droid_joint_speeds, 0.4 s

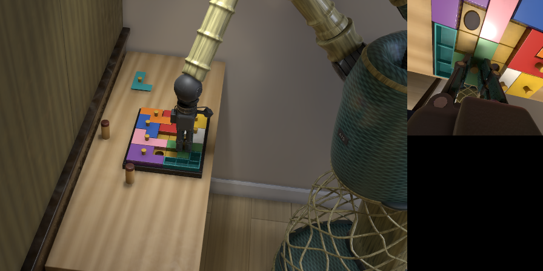R joints 142 17 15 117 -41 -36 60, 657 -201 56, 0 -1 -100, -38 -92 1, 26. Torso joints 541. Camera 1086 1117 1291, -27 -71 -65, -95 29 7

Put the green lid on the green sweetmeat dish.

[0.05, 0.01, 0.01, 0.01, 0.02, -0.04, -0.02, 0.76, 0.000]
